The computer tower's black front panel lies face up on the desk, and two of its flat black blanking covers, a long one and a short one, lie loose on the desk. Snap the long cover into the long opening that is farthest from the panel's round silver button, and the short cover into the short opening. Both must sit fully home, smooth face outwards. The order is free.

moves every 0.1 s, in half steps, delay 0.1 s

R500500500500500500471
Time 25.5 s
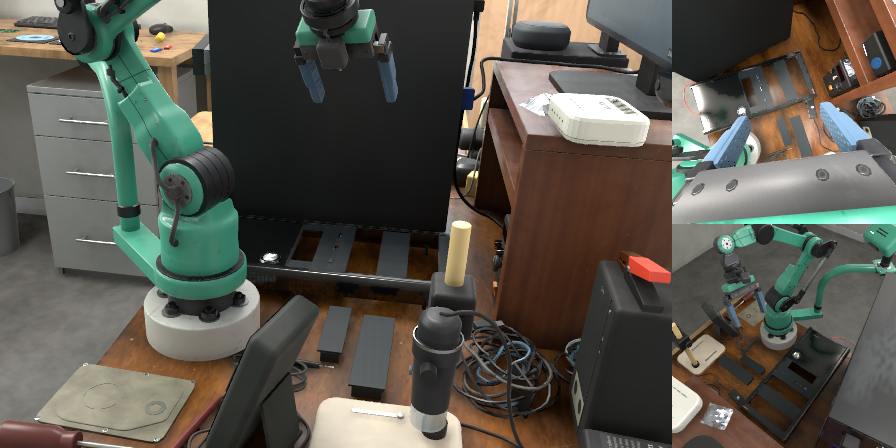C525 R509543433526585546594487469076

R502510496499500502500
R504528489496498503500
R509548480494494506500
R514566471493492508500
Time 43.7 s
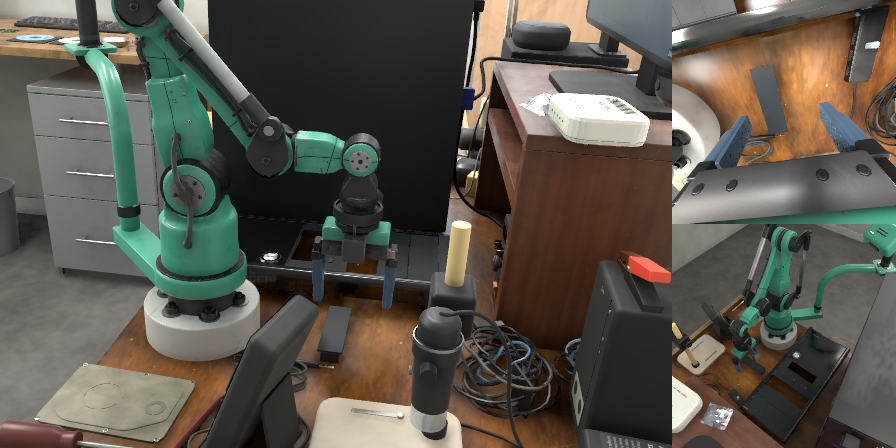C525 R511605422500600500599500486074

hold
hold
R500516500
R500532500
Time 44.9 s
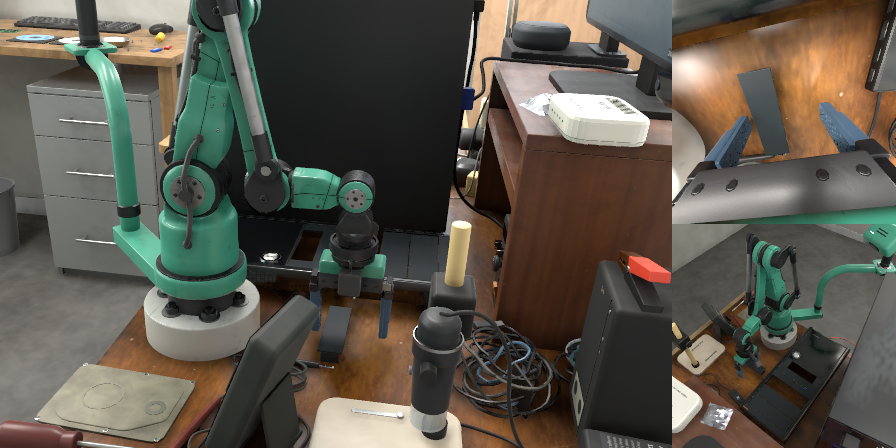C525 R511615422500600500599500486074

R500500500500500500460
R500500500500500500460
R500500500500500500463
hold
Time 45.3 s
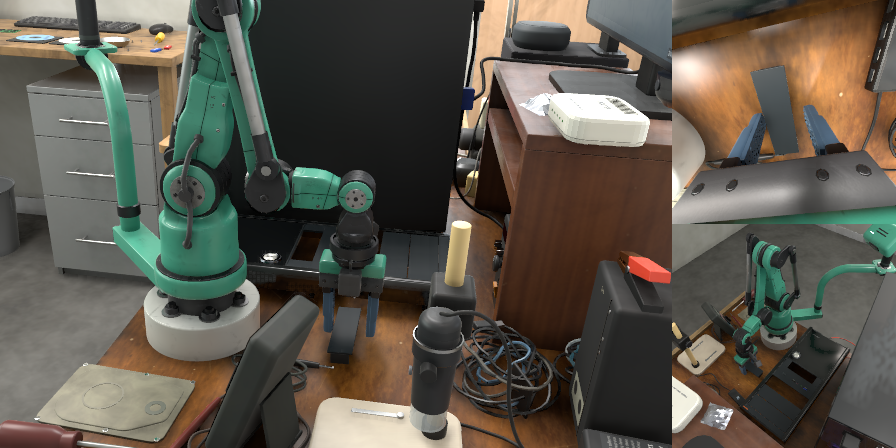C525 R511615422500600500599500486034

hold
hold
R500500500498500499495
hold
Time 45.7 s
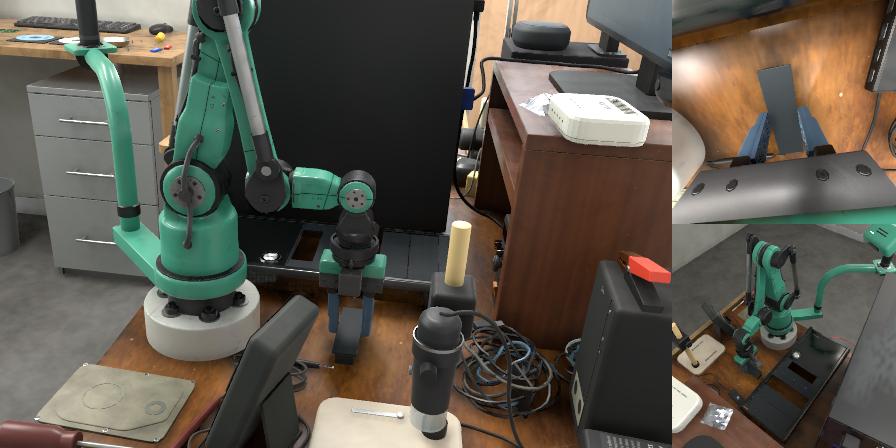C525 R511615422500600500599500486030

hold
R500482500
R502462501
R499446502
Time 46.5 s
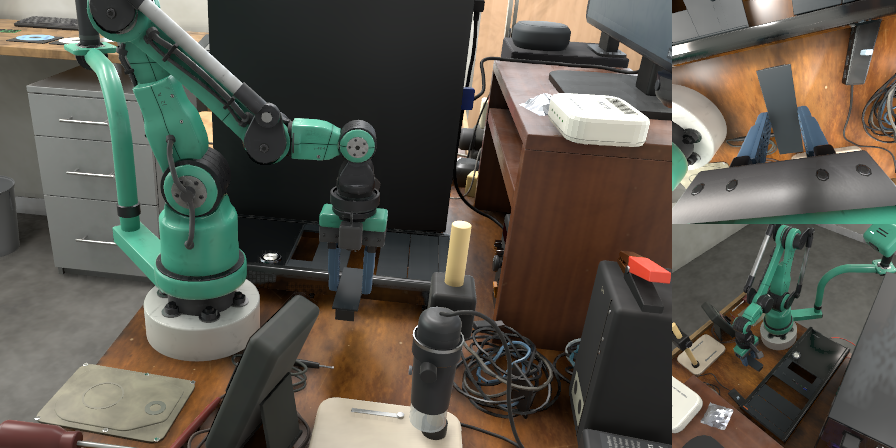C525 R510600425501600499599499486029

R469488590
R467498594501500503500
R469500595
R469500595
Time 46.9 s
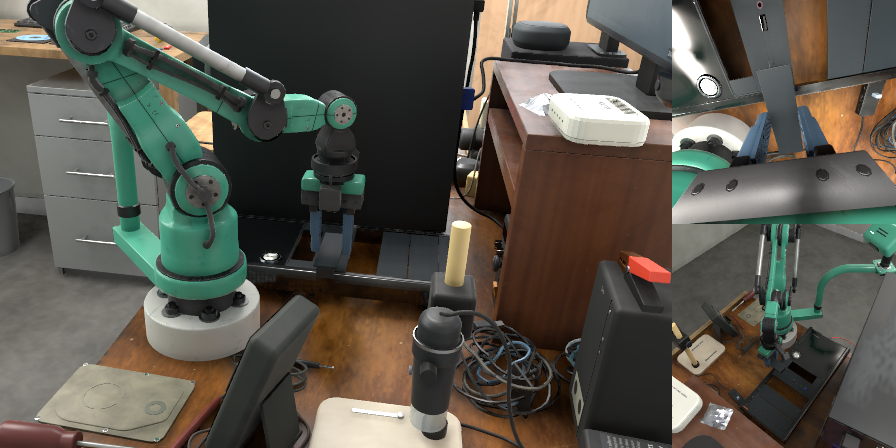C525 R503597444500600499599500486029

R469502595500500500500
R472506585
R478514565
R486520542
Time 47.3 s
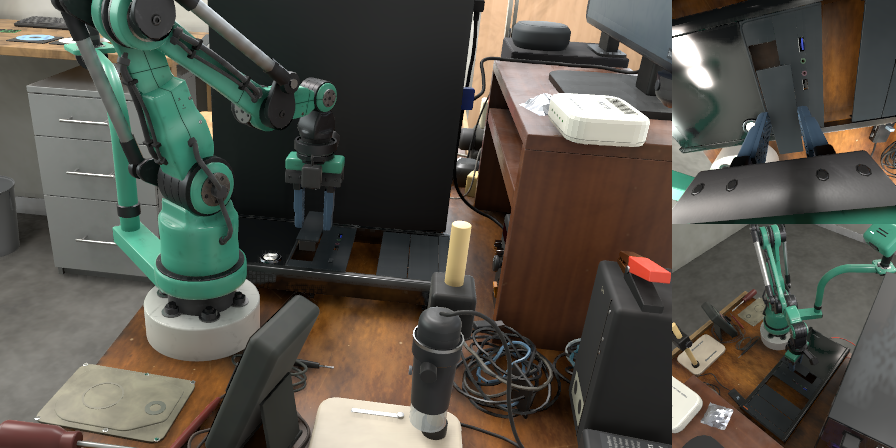C525 R497598462500600498599500486029

R492522523
R498516508
R501510503
R501506503
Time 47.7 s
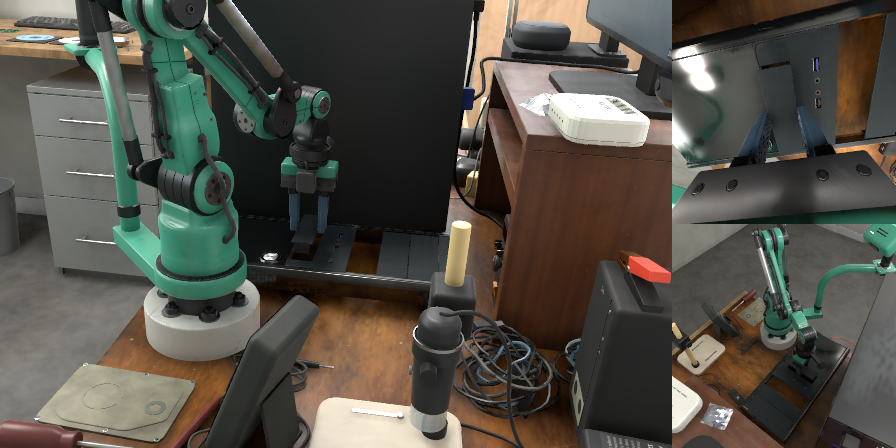C525 R496602467500600499599500486029

hold
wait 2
R498502499
R498506499502500501500
R500508500
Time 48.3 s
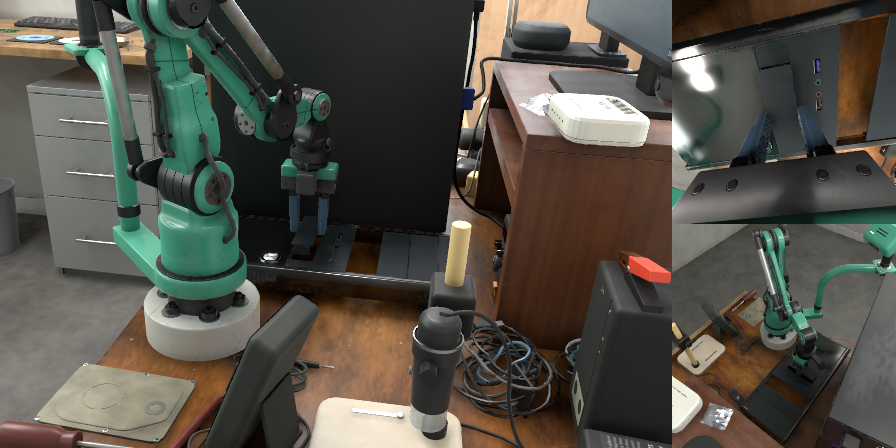C525 R495603467500600499599500486029

R500510500
R500510500
R500510500
R500512500
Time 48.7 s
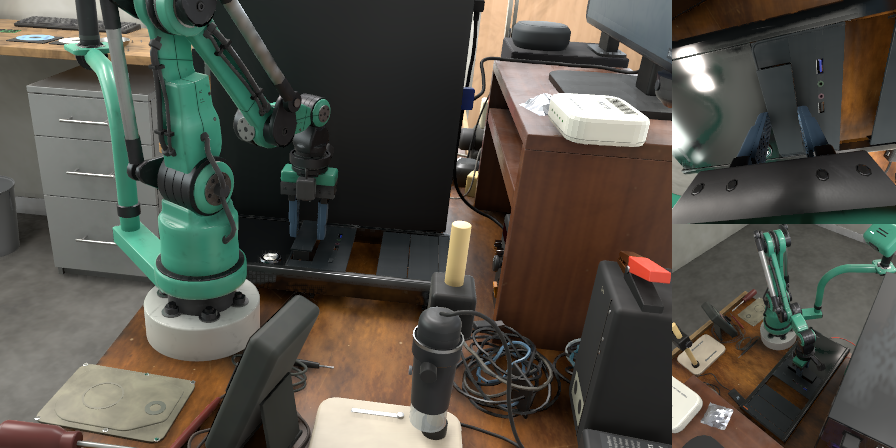C525 R495605467499600499599500486029

R500512500
R500510500
R500510500
R500508500
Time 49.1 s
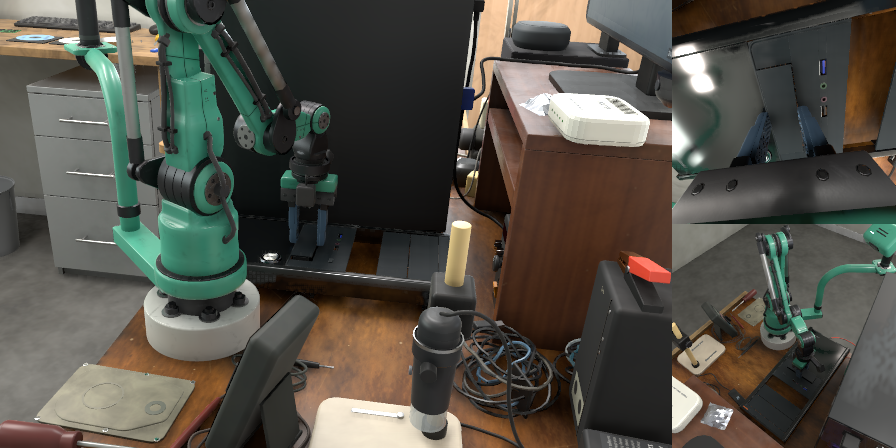C525 R495607467499600499599500486029

R500504500
R500500500
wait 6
R500498500500500500510
R501498498500500500506
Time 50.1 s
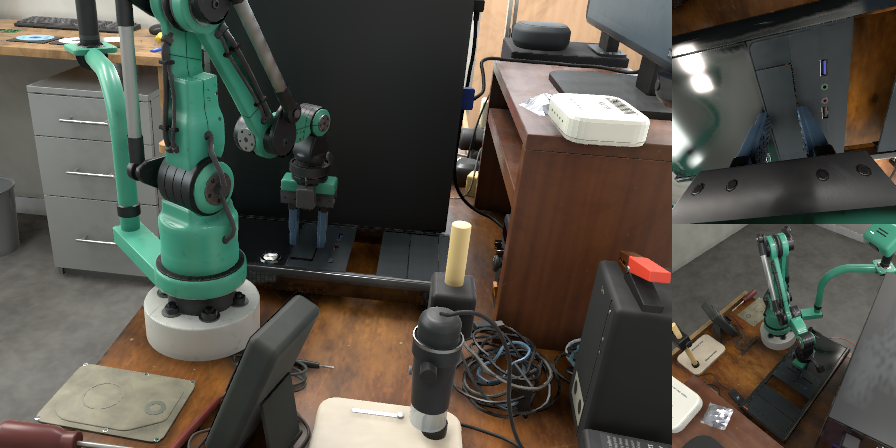C525 R495608467499600499599500486029

hold
R500500500
hold
hold
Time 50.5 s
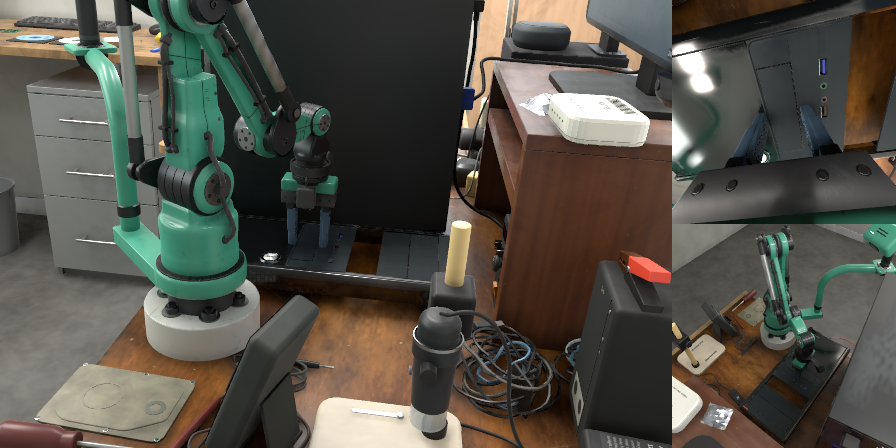C525 R495607467499600499599500486035

hold
R500494500
R500490500500500500477
R505494498
R510498499
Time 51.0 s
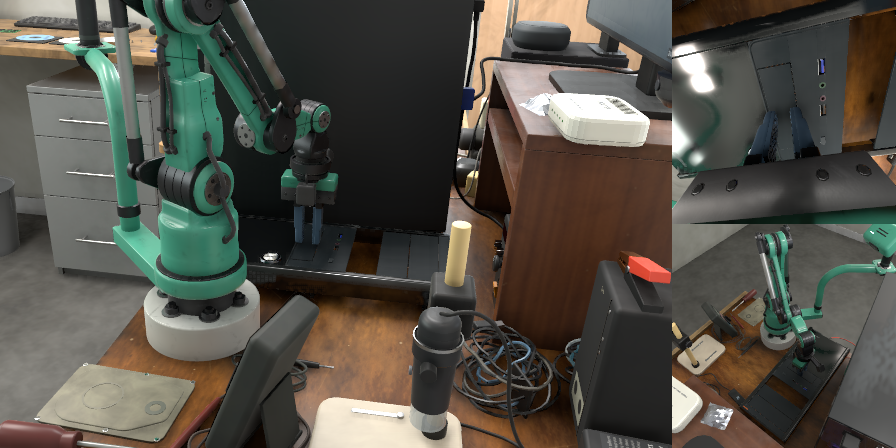C525 R496606467499600499599500486012

R513502498
R513504498
hold
hold
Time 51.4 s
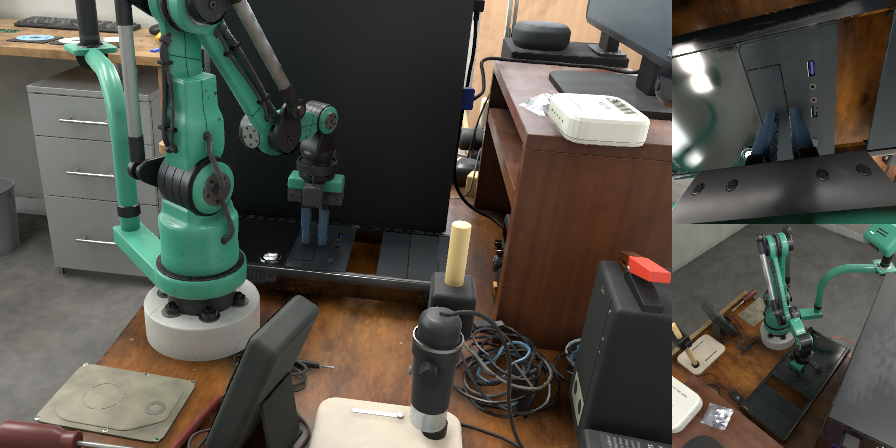C525 R498607466499600499599501486012

hold
R500502500
R500504500
R500504500
R500504500
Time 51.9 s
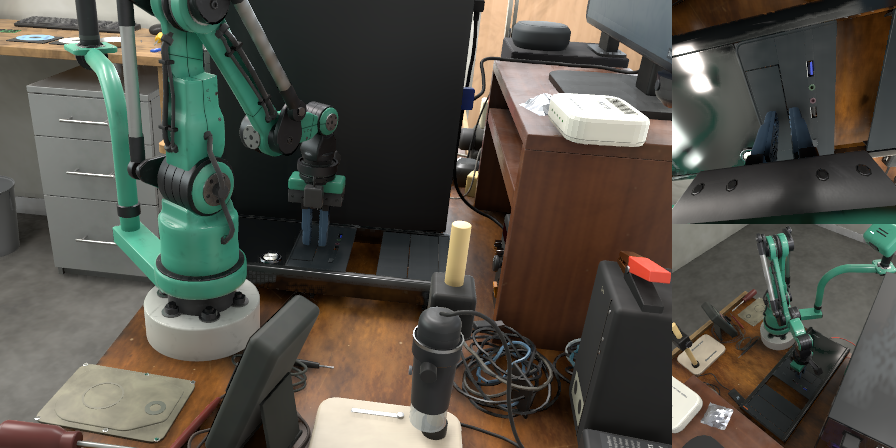C525 R498607466499600499599500486012

R500504500
R500504500
R500506500
R500506500
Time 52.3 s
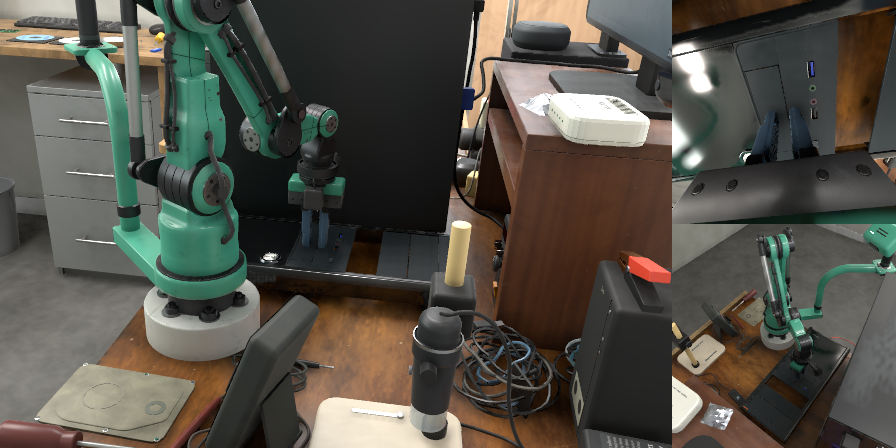C525 R498608466499600499599500486012

R500508500
R500510500
hold
R500512500
R500514500
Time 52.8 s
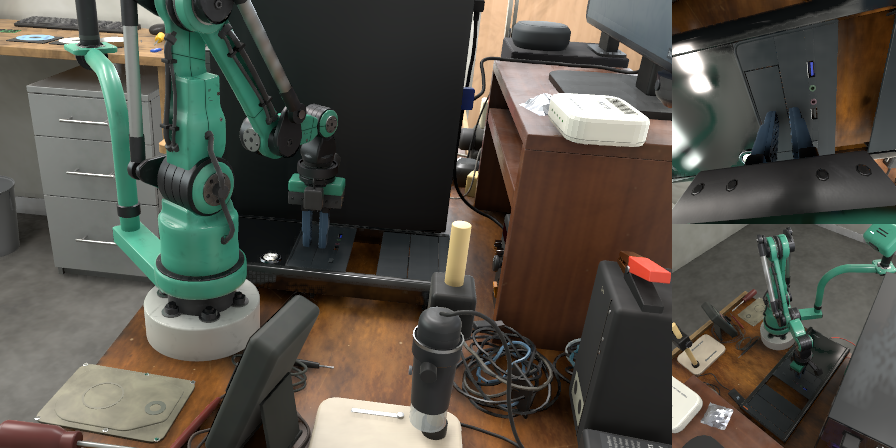C525 R498608466500600499599500486012

R500516500
hold
R500514500
R500504500
R500494500
R500492500
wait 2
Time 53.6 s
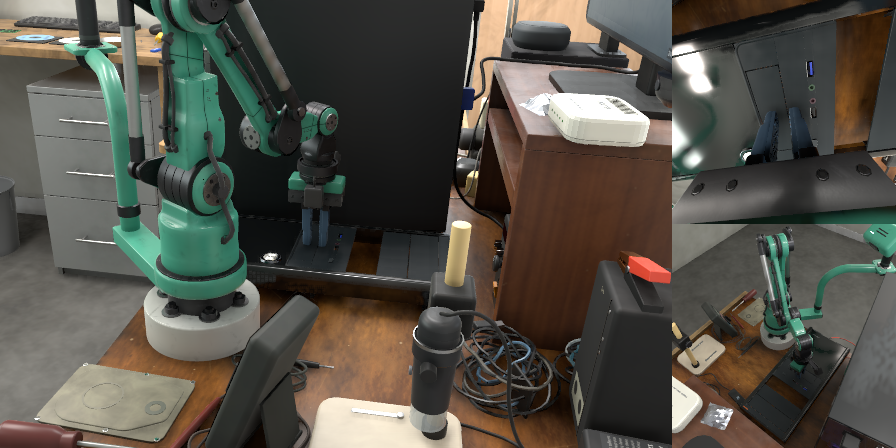C525 R498607466500600499599500486012

hold
R500480500
R500458500500500500540
R503442504505500496540
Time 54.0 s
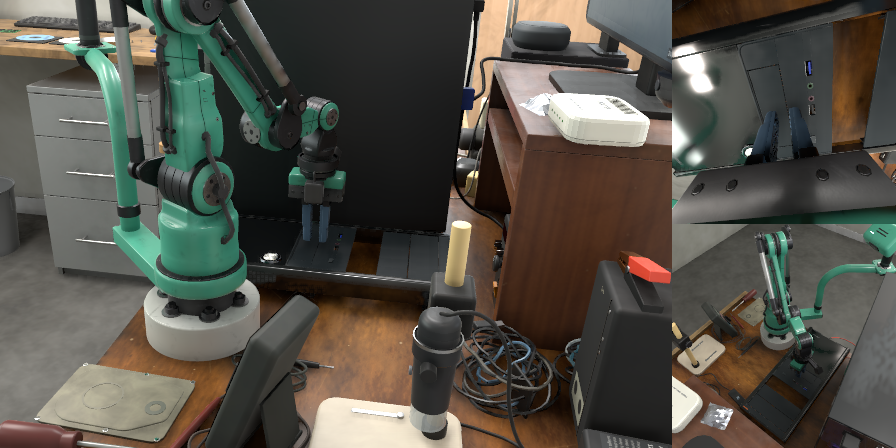C525 R498604466499600499599500486012

R505434507512500491540
R509430509519500486540
R510434510525500479540
R509442512525500479523
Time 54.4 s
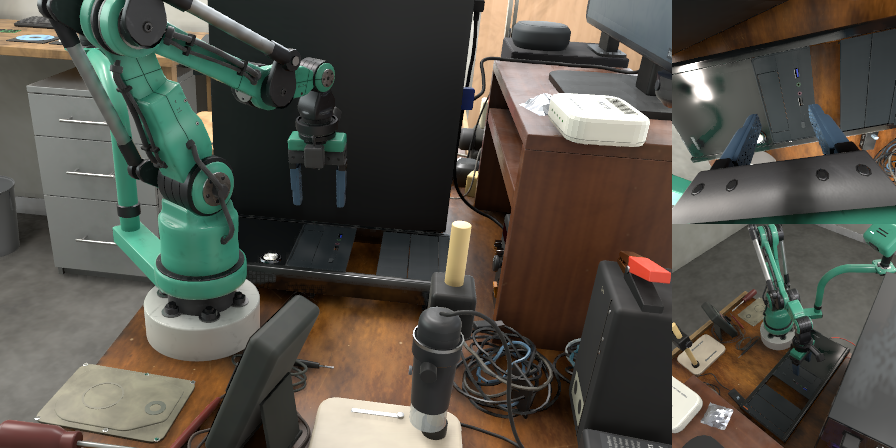C525 R500590468508599510599494486053

R508452511521500482500
R505472507
R503490504505500496500
hold
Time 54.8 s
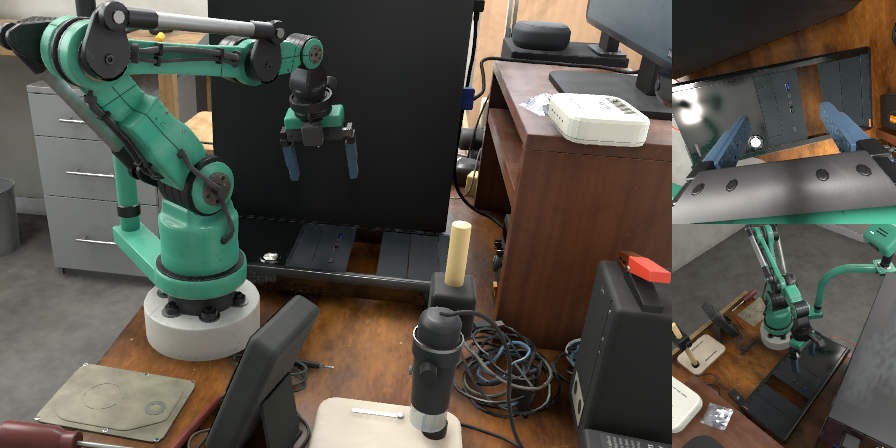C525 R501581470518596521598485485075

hold
hold
hold
hold
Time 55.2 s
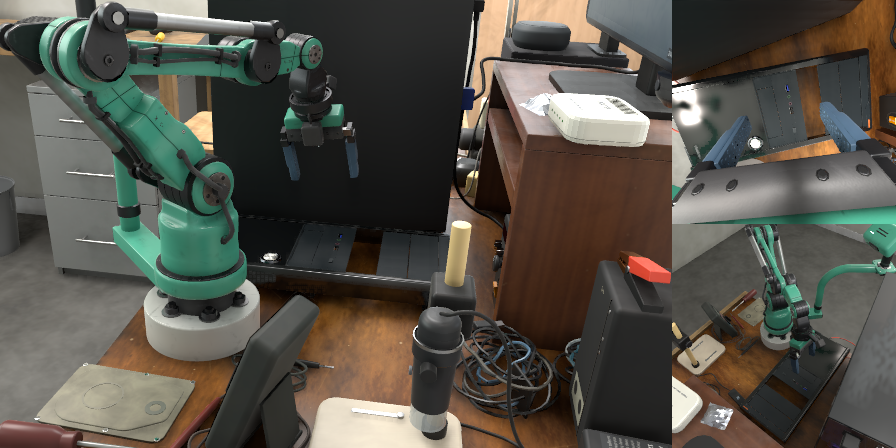C525 R501581470518596522598485484075

hold
hold
hold
hold
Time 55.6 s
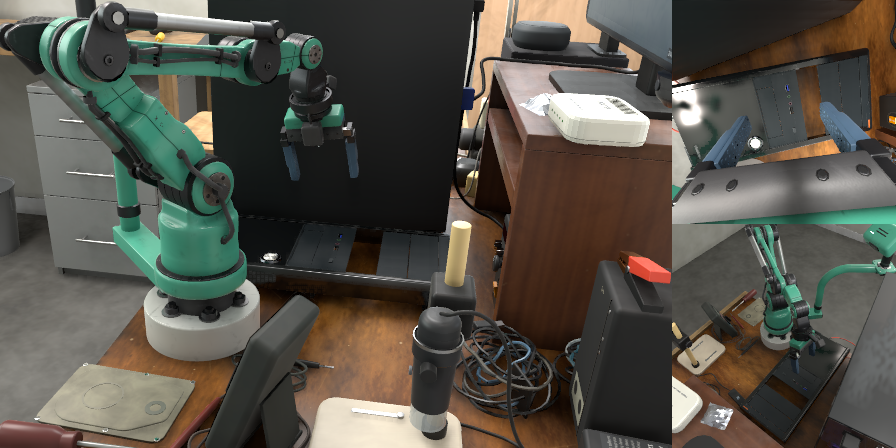C525 R501581470518596522598485484075

done
